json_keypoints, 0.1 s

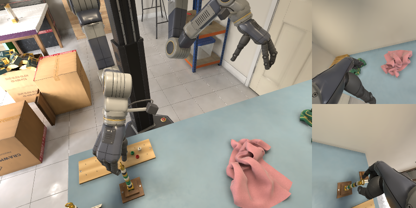R 563 -342 993, -1 0 -100, 67 -74 0, 14, tips 15 26 125, 15 68 125, 7 42 73, -10 39 64, -21 38 58. L 536 200 1121, 8 -4 -100, -94 -34 -6, 96, tips 15 12 123, 21 -106 124, 4 -106 125, -13 -107 122, -28 -104 102. Base. Camera 863 -360 1485, -64 33 -69, 52 85 -8
{"right": {"points": [563.5, -341.9, 1112.7, 551.4, -329.2, 992.7, 574.2, -354.3, 992.6], "thumb": [15.1, 26.1, 124.7], "index": [15.1, 67.6, 125.5], "middle": [6.6, 42.5, 72.5], "ring": [-9.9, 39.1, 64.4], "little": [-21.4, 38.1, 57.6]}, "left": {"points": [526.1, 205.1, 1240.9, 481.5, 180.7, 1117.7, 590.4, 219.8, 1125.1], "thumb": [15.0, 12.0, 123.1], "index": [21.1, -105.6, 124.2], "middle": [4.0, -106.2, 125.3], "ring": [-12.6, -106.9, 121.5], "little": [-28.2, -104.4, 102.2]}, "base": [0.0, 0.0, 0.000]}

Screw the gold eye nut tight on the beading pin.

{"right": {"points": [563.6, -342.6, 1112.8, 546.9, -336.3, 992.9, 578.8, -349.2, 992.8], "thumb": [15.2, 26.1, 124.7], "index": [15.4, 67.0, 125.2], "middle": [6.6, 43.0, 73.5], "ring": [-9.9, 40.1, 65.3], "little": [-21.2, 38.1, 58.0]}, "left": {"points": [526.2, 205.0, 1240.7, 481.9, 180.6, 1117.4, 590.8, 219.8, 1125.1]}, "base": [0.0, 0.1, 0.000]}
